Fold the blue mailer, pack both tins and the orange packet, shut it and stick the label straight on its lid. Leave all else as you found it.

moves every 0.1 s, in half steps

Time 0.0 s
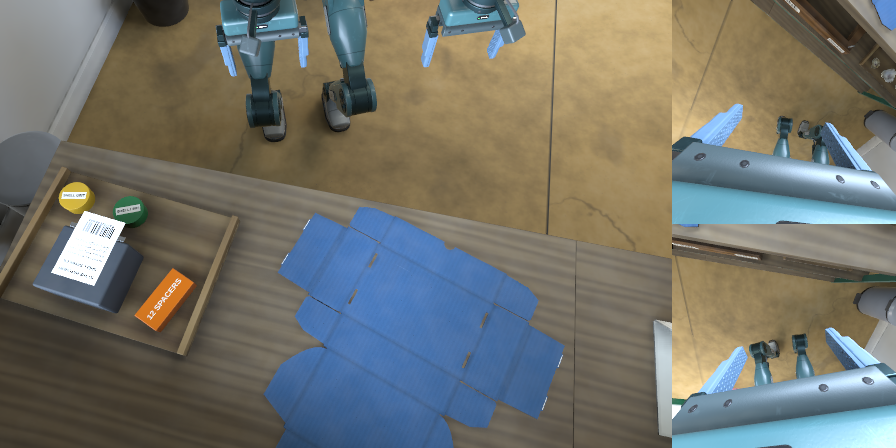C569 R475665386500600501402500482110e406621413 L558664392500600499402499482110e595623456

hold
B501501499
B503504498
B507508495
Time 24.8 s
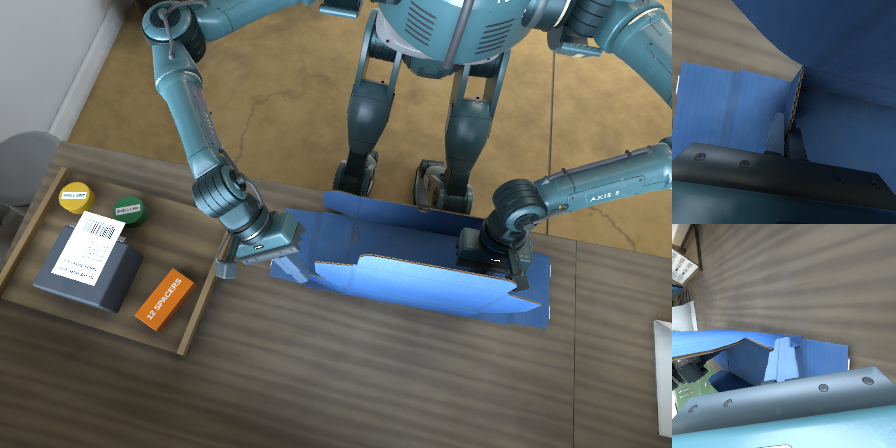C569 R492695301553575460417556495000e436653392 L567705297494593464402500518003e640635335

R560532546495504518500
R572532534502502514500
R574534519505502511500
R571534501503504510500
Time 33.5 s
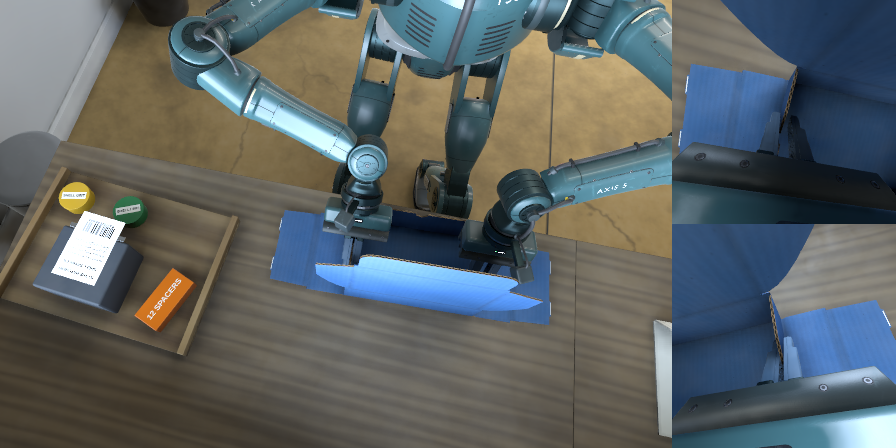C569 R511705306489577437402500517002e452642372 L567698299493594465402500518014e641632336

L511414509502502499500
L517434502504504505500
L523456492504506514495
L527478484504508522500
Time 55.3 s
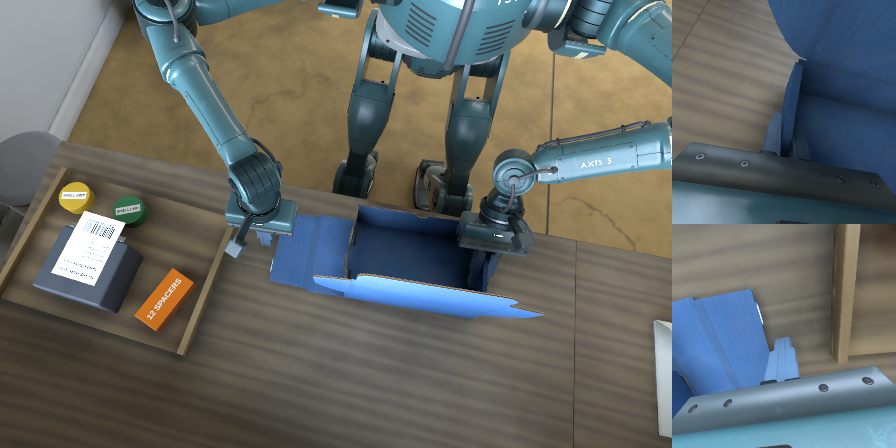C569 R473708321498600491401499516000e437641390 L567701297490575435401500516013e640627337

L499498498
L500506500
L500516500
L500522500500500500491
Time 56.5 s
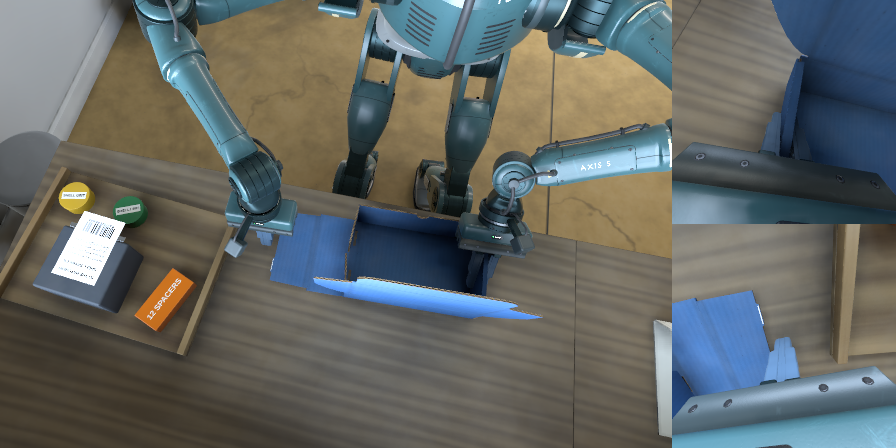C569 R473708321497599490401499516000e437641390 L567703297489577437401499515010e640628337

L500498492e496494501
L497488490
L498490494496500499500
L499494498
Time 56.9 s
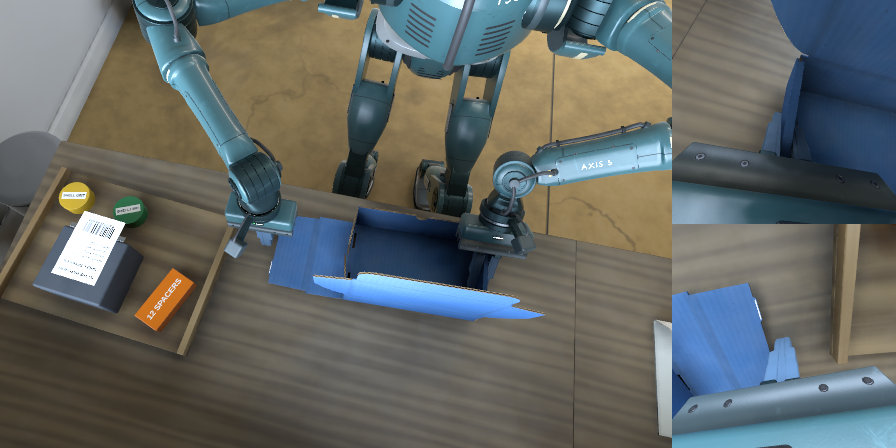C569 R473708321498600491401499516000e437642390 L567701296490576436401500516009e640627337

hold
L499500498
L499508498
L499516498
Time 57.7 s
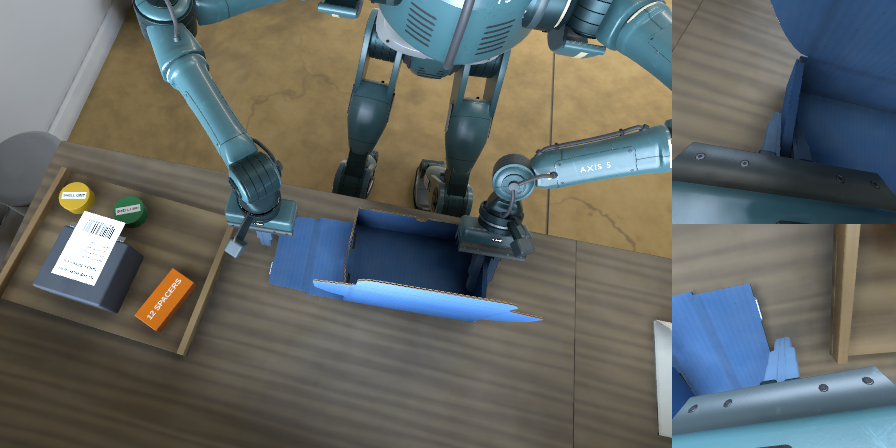C569 R473708321498600490401499516000e437641390 L567703296490576436401499516010e640628336

hold
hold
hold
hold
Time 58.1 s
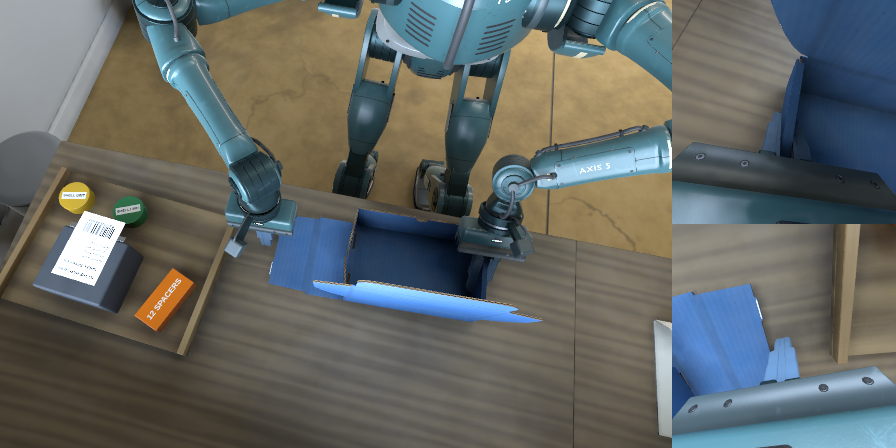C569 R473708321498599490401499516000e437641390 L567703296490576436401499515010e640628336

hold
hold
L505532503496502499500
L505534503495502497500
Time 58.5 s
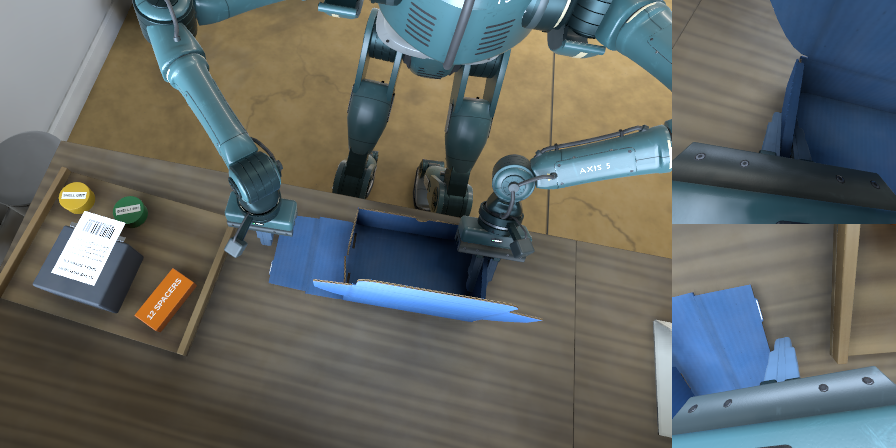C569 R473708321498599490401499516000e437642390 L567703296489576436401499516009e640628336

L505534503495500495500
L505536503495500495500
L507536502495500495500
L507538502494500493500
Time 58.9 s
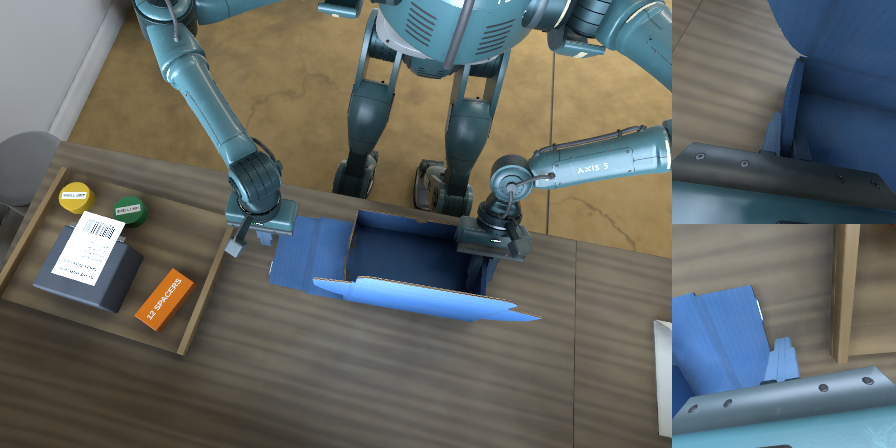C569 R473708321498599490401499516000e437642390 L567703296491577436401502516010e639628336

hold
hold
hold
L499502498500500500500
hold
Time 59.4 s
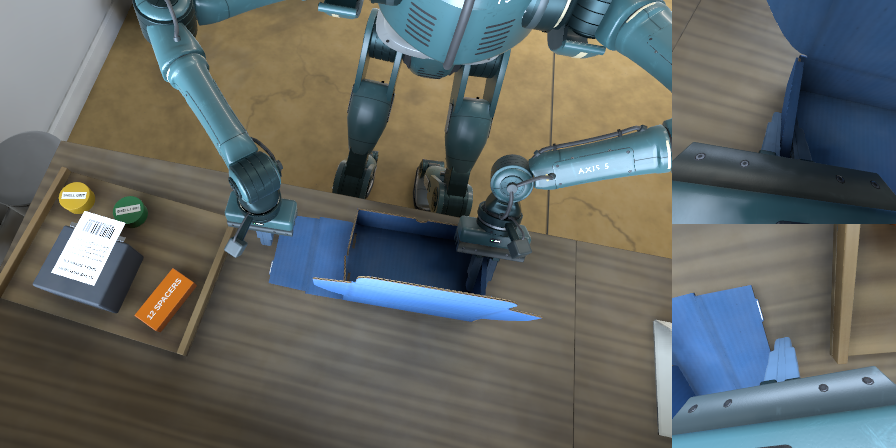C569 R473708321498600490401499516000e437642390 L567703296491578439401501517010e639628336

hold
L499504498
hold
hold
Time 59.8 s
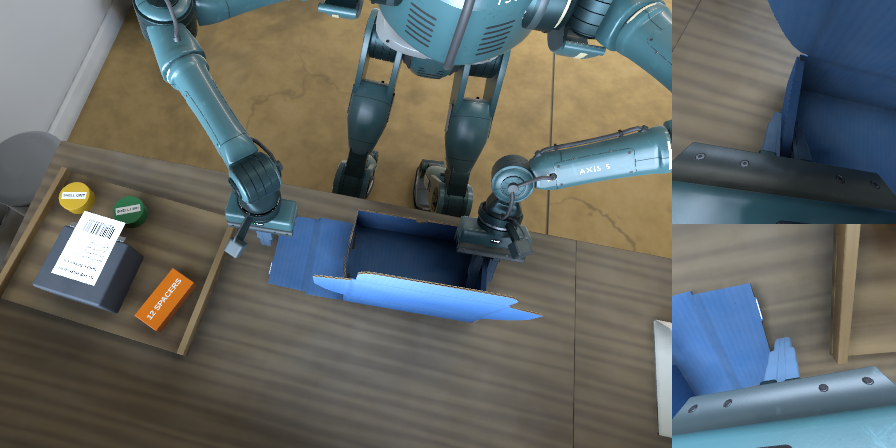C569 R473708321498600491401499516000e437642390 L567703296490577437401501517009e639628336

L499502498500500500500
hold
L499500498
hold
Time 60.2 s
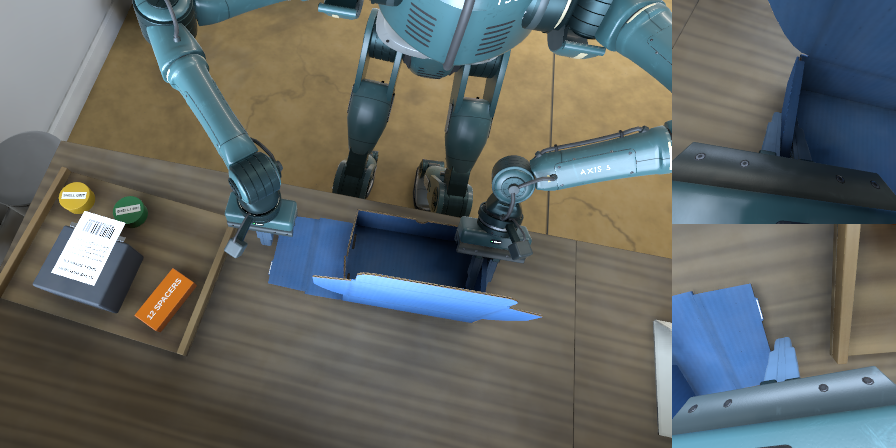C569 R473708321498600491401499516000e437641390 L567703296490578438401501517009e639628336

hold
hold
L499502498500500500504
hold
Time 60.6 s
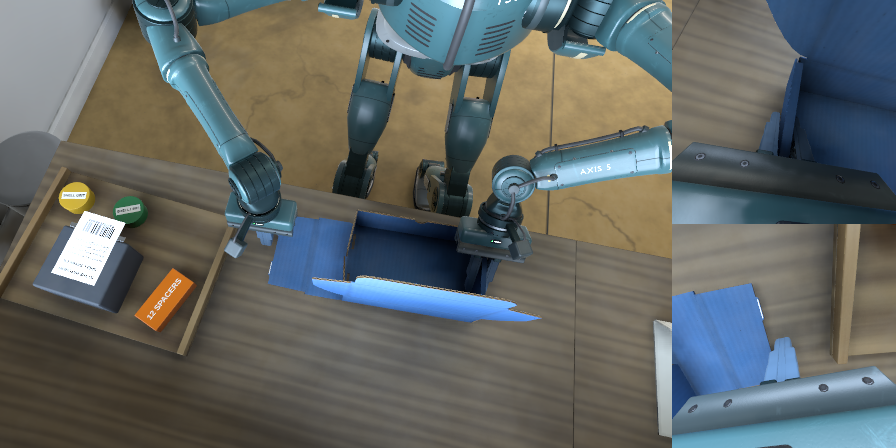C569 R473708321498600491401499516000e437641390 L567703296490578438401501517013e640628336

hold
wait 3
R498502494 L504528501495500495500
R497496488 L509548502488500493500
R496496485 L510556506492498494500
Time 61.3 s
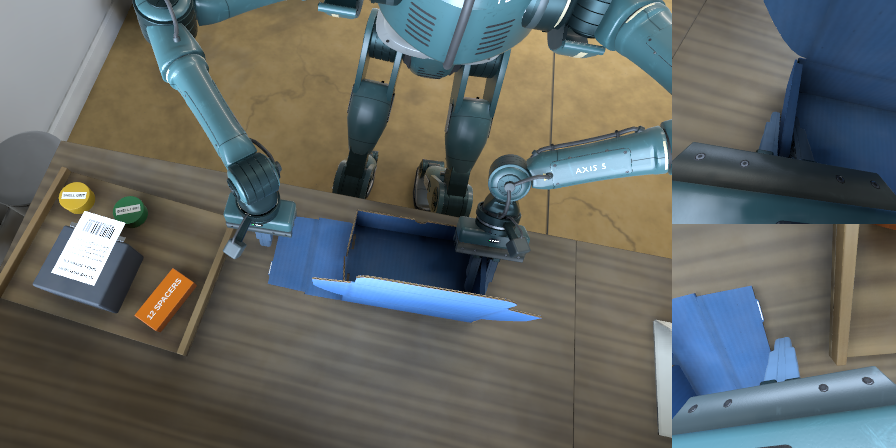C569 R473707320498600490401499516000e438641390 L567703295492575434401504517013e638629336

R497502482500502500500 L510562508495498497500
R500506485 L510566508493500498500
R500502500 L501504496500500500500
hold
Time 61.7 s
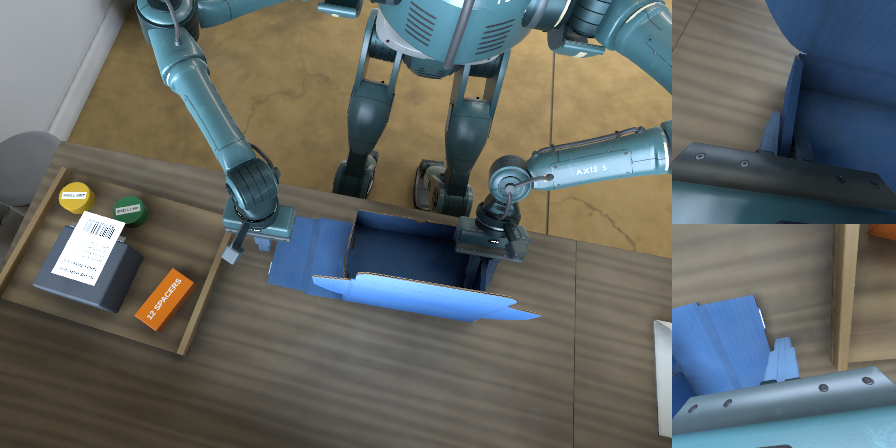C569 R472708318498600490401499516000e438642389 L567704296492580440402503517014e639628336

hold
R500498500500498500500
hold
L500504500
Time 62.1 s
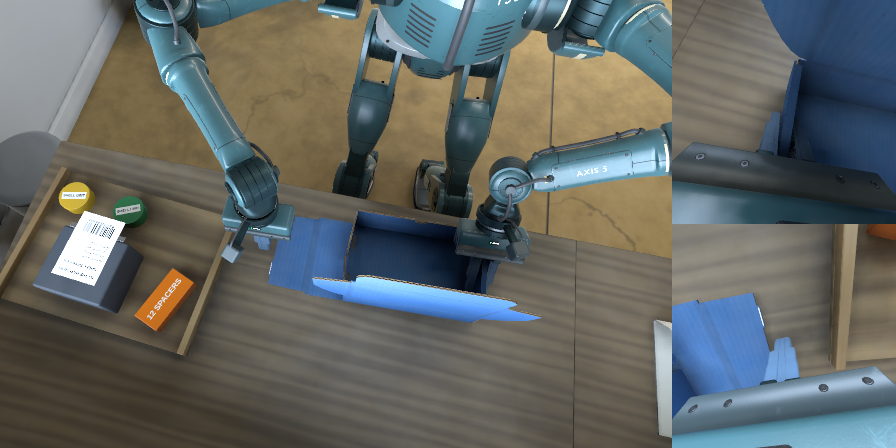C569 R472707318498600490401499516000e438642389 L567703295492577437401503516013e639629336

hold
L500502500
L500500500
L500500500498500501495
R502502499 L500504500499500502500
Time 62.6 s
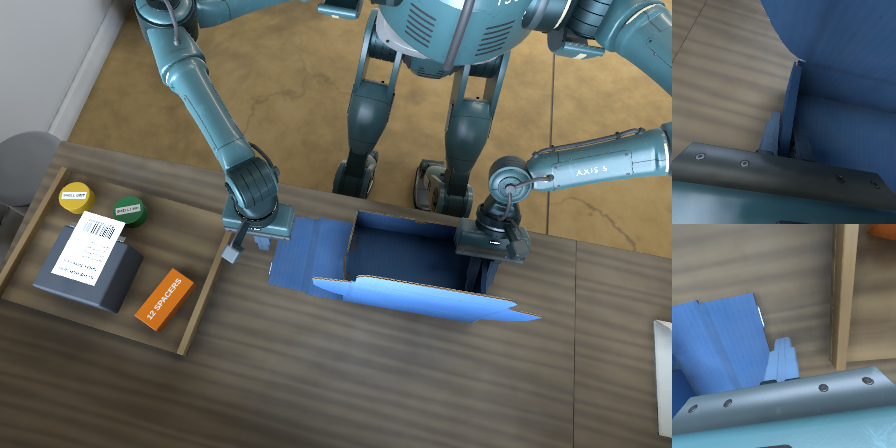C569 R472707318498600490401499516000e438642389 L567702295492576436401504516013e639629336

R501504498500502500500 L500508500497500505487
R501506496 L500512500497500505500
R501508496 L501518502497500503500
R507506494499500498500
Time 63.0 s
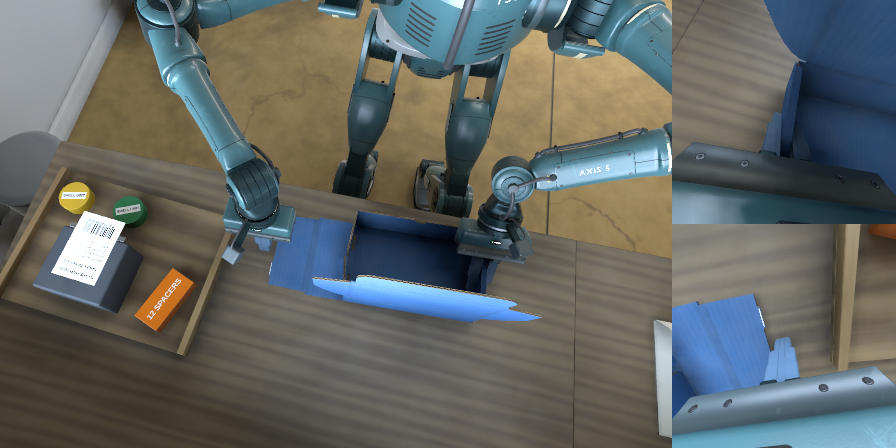C569 R472708318498600490401499516000e438642388 L567702295490576436401500516009e640629336

R513504494 L501520502
R517504493
R515504496
R512502497
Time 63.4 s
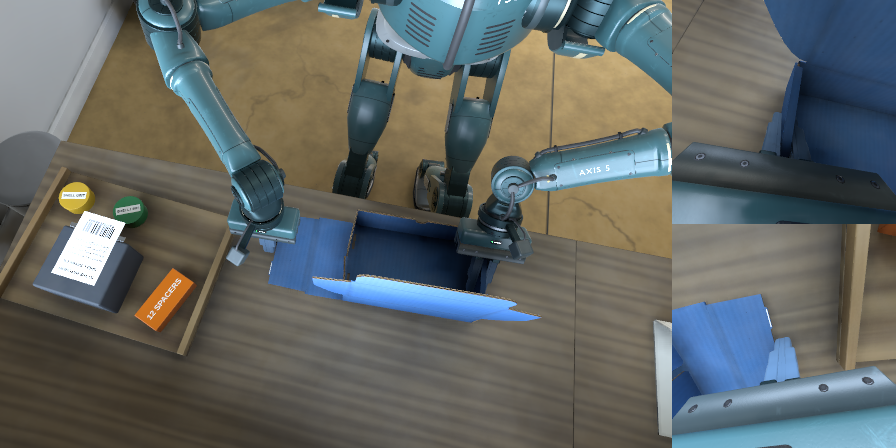C569 R475708317498599490401500517000e439642387 L567702295490576436401500516009e640630336

R510500497
R508496498
R508490498
R510482497498500494500
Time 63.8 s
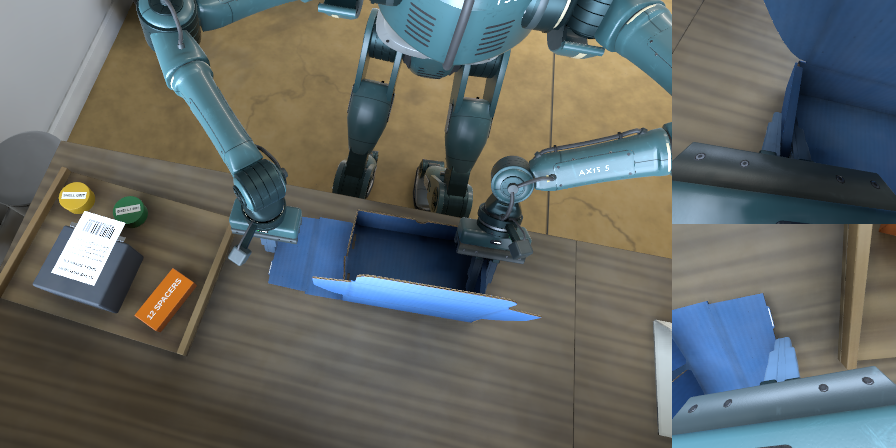C569 R475707317498599490401499517000e439641387 L567702295490576436401501516009e640630336

R510476497497498488500
R512476497497498480500
R512480497495498472500
R514486496495496466500
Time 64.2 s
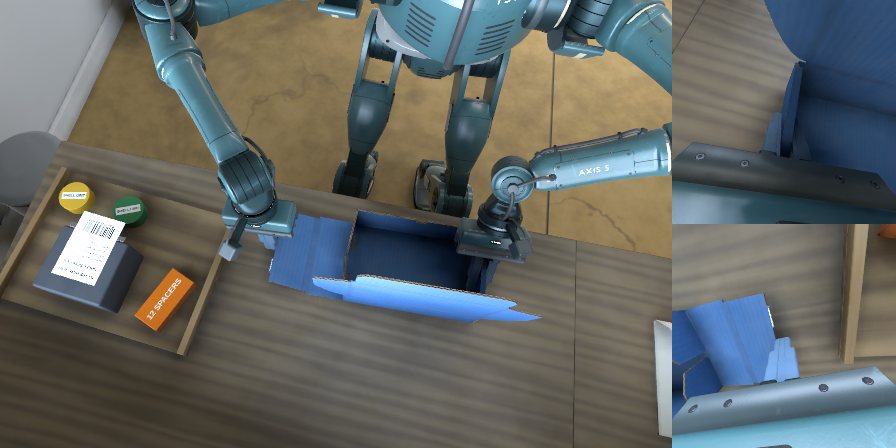C569 R476702317510599488402512516000e437642391 L567702295490576436401500516009e640630336

R515488496494494462500
R522492496494494462500
R526496495494496462500
R524500496497496472500
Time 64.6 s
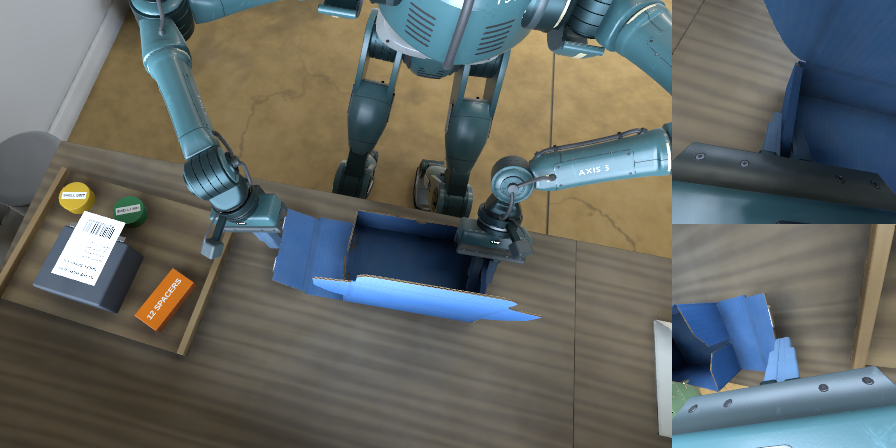C569 R478700317533593484407535512000e434646396 L567702295490576435401501516009e640630336

R518506497499498488500
hold
hold
R518504497501498496500
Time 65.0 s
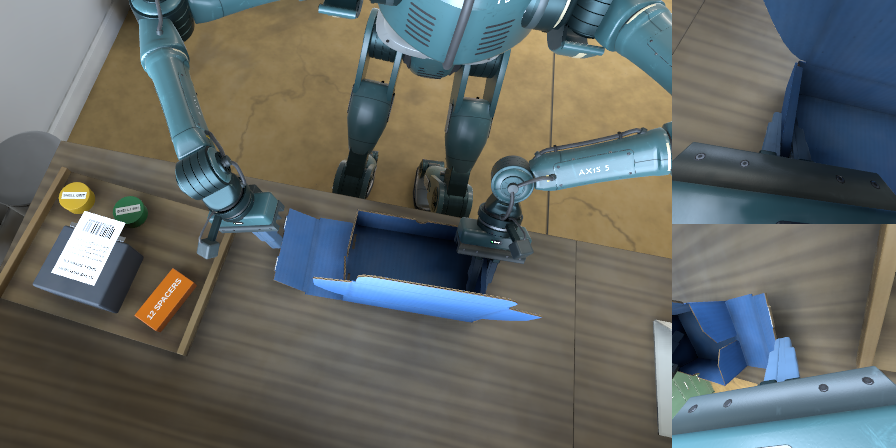C569 R479699316541590483410543511000e433647397 L567702295490576435401501516009e640630336

R522500496500498492500
R524498498500498492500
R524500498500498494500e503496495
R522500496500498494500
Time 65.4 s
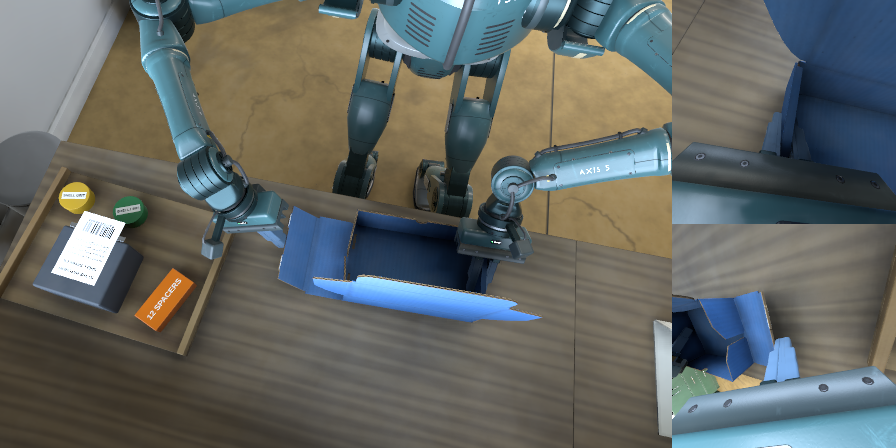C569 R482698316545588483412547510000e434647396 L567702295490576435401501516009e640630336

R515492496498500492500
hold
hold
hold
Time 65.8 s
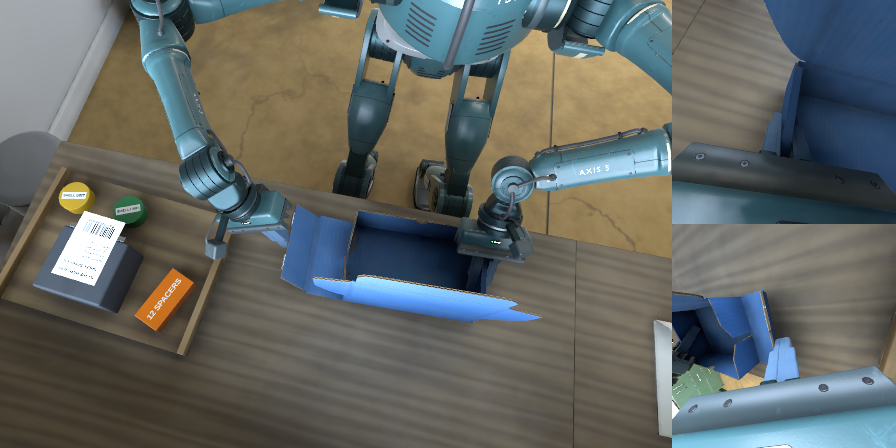C569 R484696316548586482414550510000e434647396 L567702295490576435401501516009e640630336

R527494493500498492510
R551486488498496484518
R547482489498498484500
R531484494499498488520
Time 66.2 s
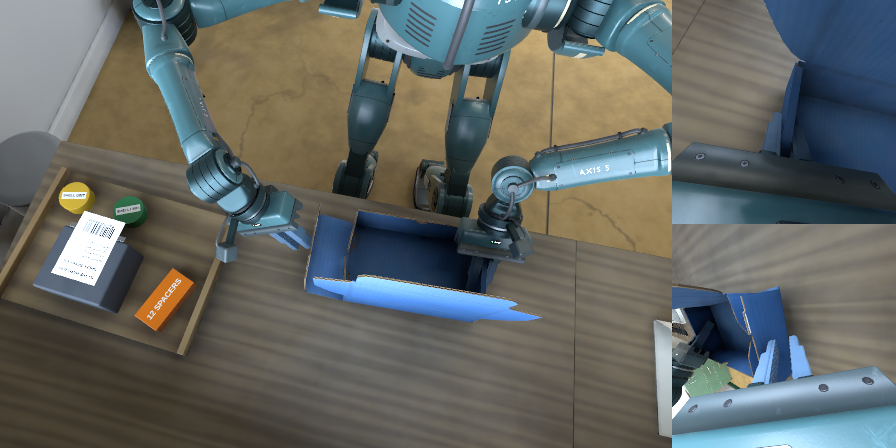C569 R491694314555582482418557508018e435648394 L567702295490576435401501516009e640630336

R522488496499498490500
R519494495499500490521
R519500495497500490500
R523504494497498488517
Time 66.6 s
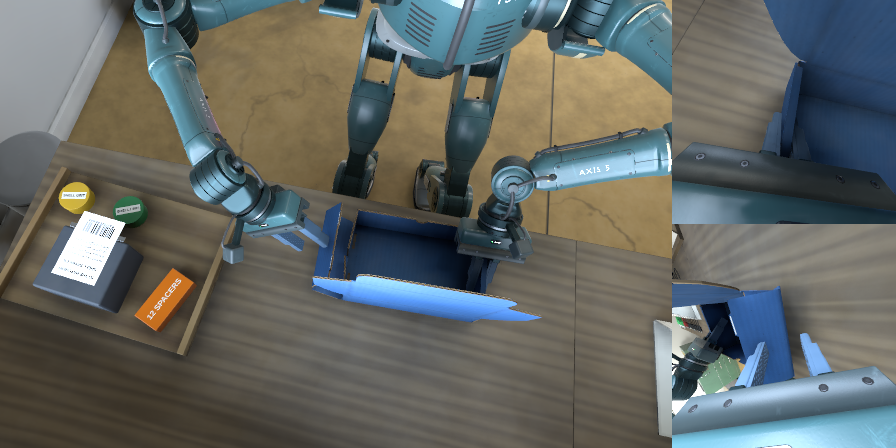C569 R496691314561577481423563507047e435649394 L567702295490576435401501516009e640630336

R531508494498498486500
R545510492498498484500
R563508489498498494496e514500475
R573506486502500508500
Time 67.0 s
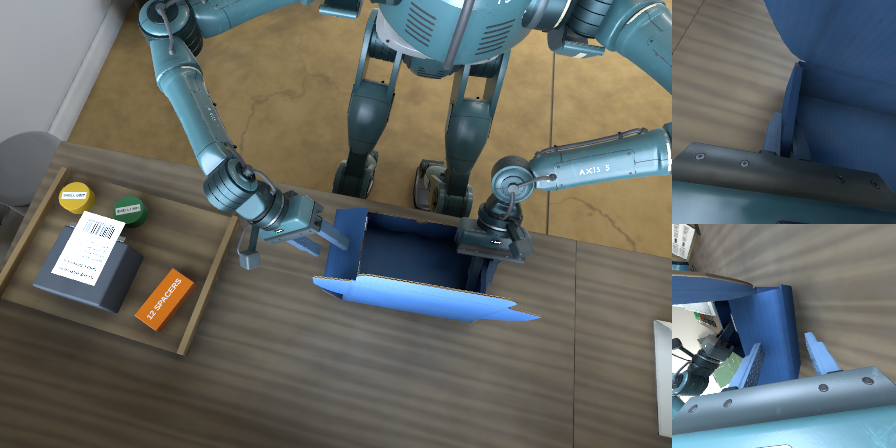C569 R505692312568571481429570504054e437651391 L567702295490576435401501516009e640629336

R561506488502502522500
R537508492500504531500
R519508493495504536500
R512508492491504536500
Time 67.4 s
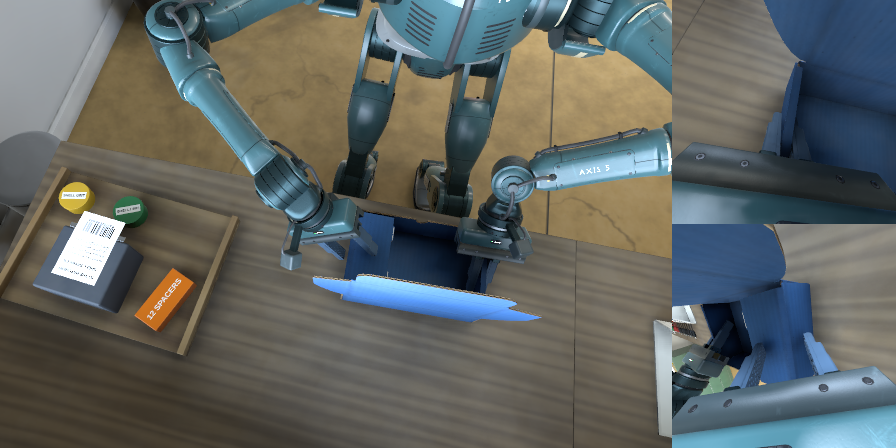C569 R515693310551583478416554506054e442644382 L567702295490576435401501516009e640629336

R506514492486506533497
R500522492482508532500
R495522491479508530494
R493520489479508530488e515476488
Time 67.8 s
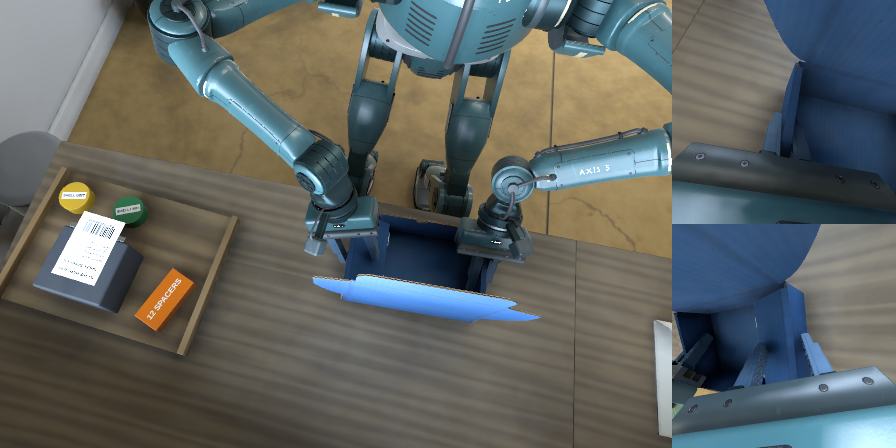C569 R515697309529589465406532505046e445638379 L567702295490576435401500516009e640629336

R493520489481510528500e519478485
R493520489480510526490e522484482
R489518489478512527500
R491514488476512525490
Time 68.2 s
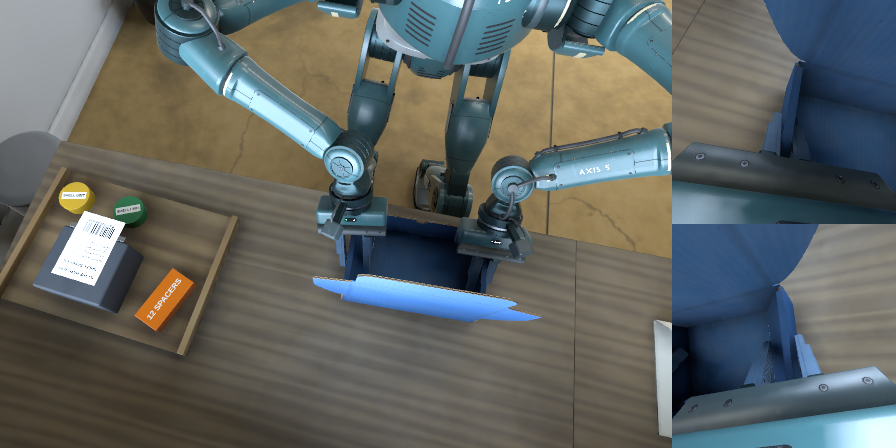C569 R514699308509587451401515509031e450634376 L567702295490576435401501516009e640630336

R486512487476512525487
R487508489477512521490
R487508489485508512490
R489510491496504507490
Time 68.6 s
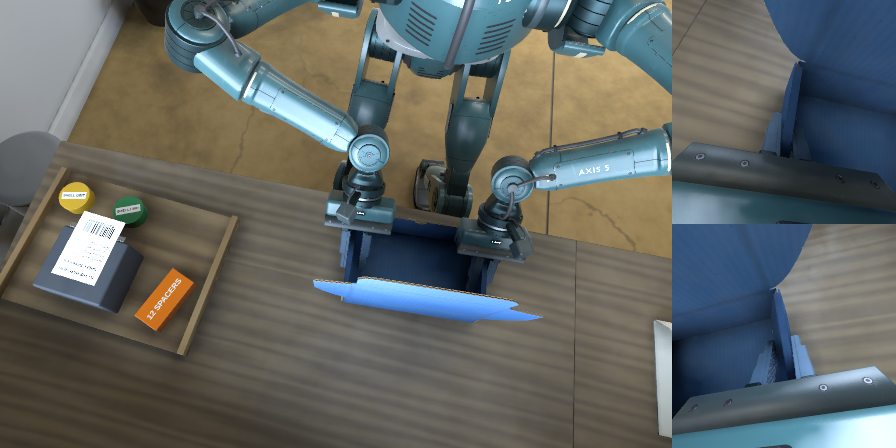C569 R512700307492576435401502515021e453634373 L567702295490576435401500515009e640630336

R490510492499504504490
R490510492501504504490
hold
hold
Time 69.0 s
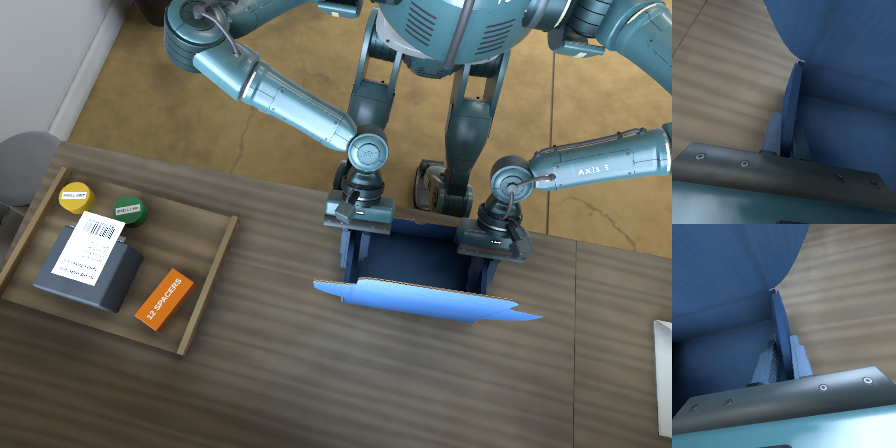C569 R512700306492575435401503515019e452634373 L567702295491576435401500515009e640630336

hold
R492504494
R491498496
hold
hold
